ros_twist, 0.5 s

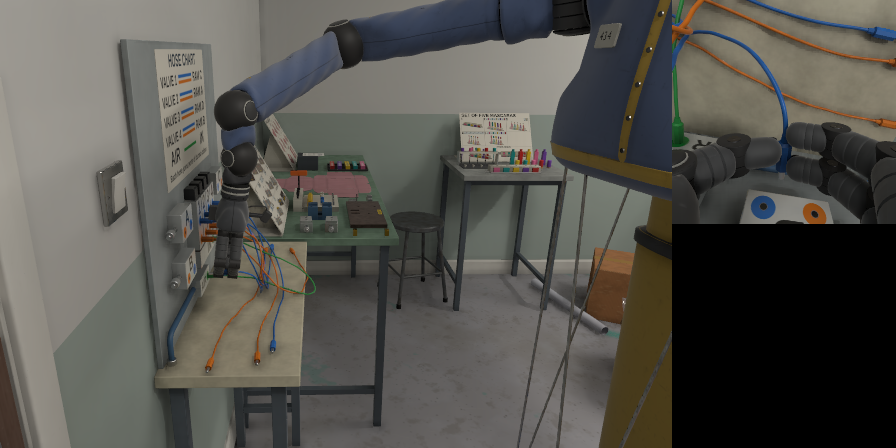R 859 -322 130, 17 -1 -99, 5 100 0, 3, tips 0 -14 159, 15 11 160, -15 13 162. Base. Camera 870 772 606, -22 -92 -32, -97 23 1

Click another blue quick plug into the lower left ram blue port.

twist: {linear: {x: 0.037, y: -0.019, z: 0.011}, angular: {x: -0.01, y: 0.00, z: -0.19}}
gripper: {position: 0.000}
thumb: {thumb_x: 0.000, thumb_y: -0.006, thumb_z: 0.005}
index: {index_x: 0.000, index_y: 0.005, index_z: 0.003}
middle: {middle_x: 0.000, middle_y: 0.006, middle_z: 0.003}
cmd_vel: {linear: {x: 0.000, y: 0.000}, angular: {z: 0.000}}
